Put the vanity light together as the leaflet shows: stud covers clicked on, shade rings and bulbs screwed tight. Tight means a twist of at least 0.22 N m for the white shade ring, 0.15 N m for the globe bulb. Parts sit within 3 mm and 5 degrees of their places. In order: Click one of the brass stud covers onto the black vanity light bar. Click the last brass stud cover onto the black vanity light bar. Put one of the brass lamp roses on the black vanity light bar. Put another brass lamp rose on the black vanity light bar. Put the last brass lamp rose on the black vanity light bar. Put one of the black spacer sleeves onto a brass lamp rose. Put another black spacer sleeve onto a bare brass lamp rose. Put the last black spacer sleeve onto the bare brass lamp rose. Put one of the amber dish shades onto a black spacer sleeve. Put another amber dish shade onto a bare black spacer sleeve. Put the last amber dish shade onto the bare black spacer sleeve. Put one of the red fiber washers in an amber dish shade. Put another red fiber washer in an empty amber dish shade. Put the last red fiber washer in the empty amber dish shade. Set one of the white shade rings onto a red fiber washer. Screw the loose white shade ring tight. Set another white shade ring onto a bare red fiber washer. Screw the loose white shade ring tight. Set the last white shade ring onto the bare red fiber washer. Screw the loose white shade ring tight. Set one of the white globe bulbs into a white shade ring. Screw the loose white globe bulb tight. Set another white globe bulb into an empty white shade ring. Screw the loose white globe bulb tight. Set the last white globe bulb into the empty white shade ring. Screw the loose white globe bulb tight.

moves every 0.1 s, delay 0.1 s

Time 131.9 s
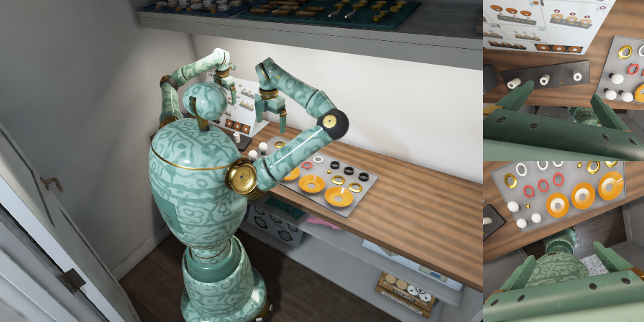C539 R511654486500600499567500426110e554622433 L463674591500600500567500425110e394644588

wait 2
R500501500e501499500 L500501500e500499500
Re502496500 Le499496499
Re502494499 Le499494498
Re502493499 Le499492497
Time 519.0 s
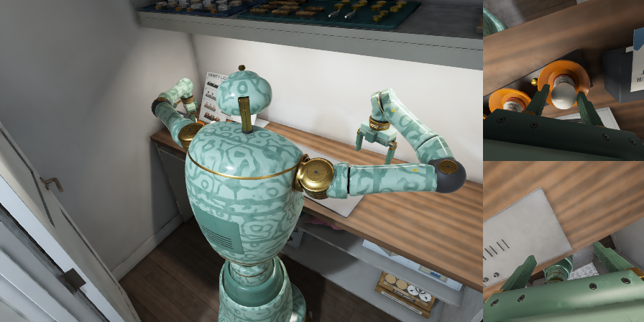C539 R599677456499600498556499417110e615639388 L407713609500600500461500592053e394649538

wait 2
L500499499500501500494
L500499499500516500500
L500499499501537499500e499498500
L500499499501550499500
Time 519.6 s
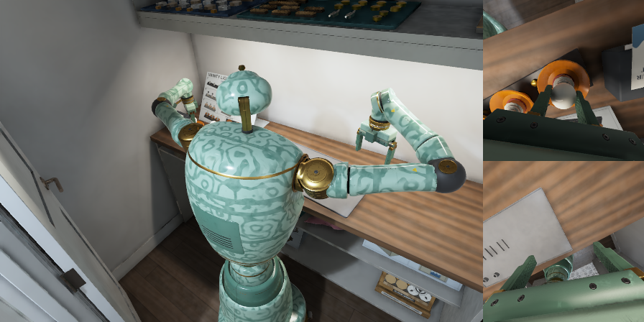C539 R599677456499600498556499417110e615639388 L407713609500600500470500595043e394649538

L500499499501554500500
L500499499501555500500
L500499499502555500500
L500499499502554499500
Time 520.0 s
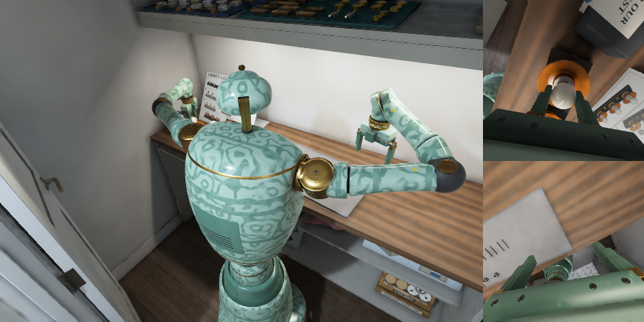C539 R599677456499600498556499417110e615639388 L407713609500600499545501589043e395649538

L500499500501554499500
L500499500501554499500
L500499499502554498500e496500498
L500499499501553498500
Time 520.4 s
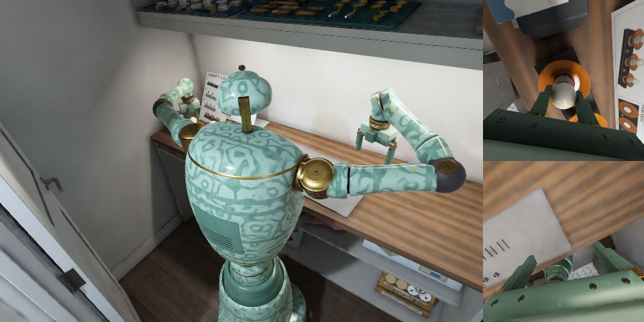C539 R599677456499600498556499417110e615639388 L407713609498600499595502530043e395651538

L500499499501554498500
L500499499500554498500
L500499499500554498500
L500499499500554498500
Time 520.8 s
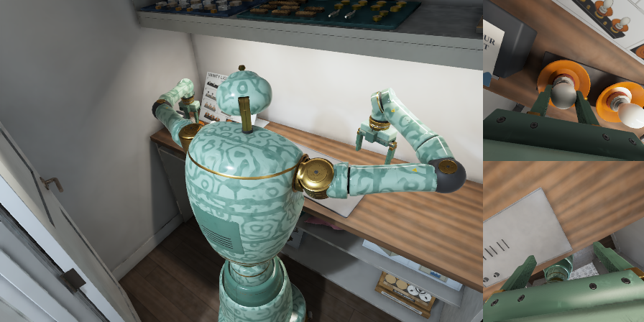C539 R599677456499600498556499417110e615639388 L407713609498600500588502453043e394652538

L500499499500554498500
L500499499500554499500e500499500
L500499499500553499500
L500499499500553500500
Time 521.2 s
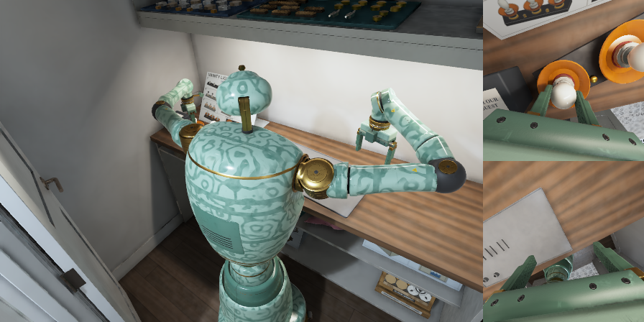C539 R599677456499600498556499417110e615639388 L407713609500600501527501404043e394652537

L500499499500554500500
L500499500500554500500
L500499500501554500500
L500499500501554500500
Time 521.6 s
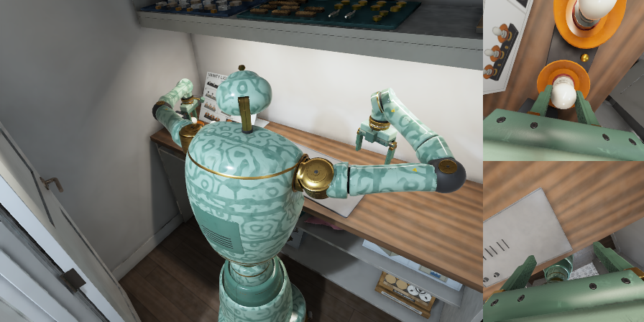C539 R599677456499600498556499417110e615639388 L407714609500600500450500413043e394653537

L500499500501554500500
L500499500501554499500e499498498
L500498500501554499500
L500498500501554499500
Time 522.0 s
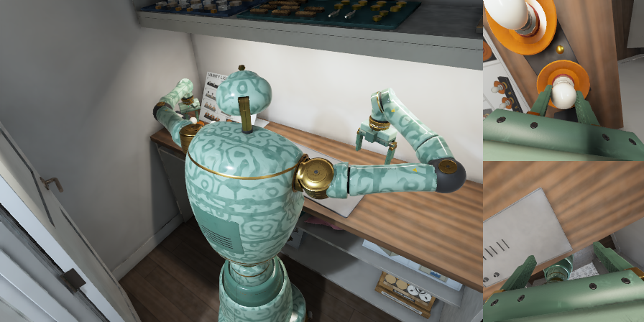C539 R599677456499600498556499417110e615639388 L407714609500600499406499465043e394654538

L500498500502553499500
L500498500501538499500
L500498500501517499500
L500498500500505499500
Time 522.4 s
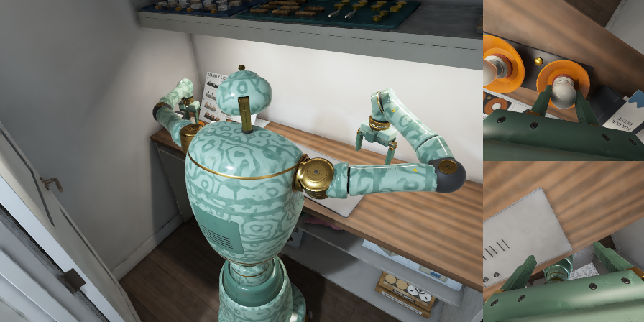C539 R599677456499600498556499417110e615639388 L407714609499600500410499544043e394655537

hold
hold
L500498500500501499510
hold
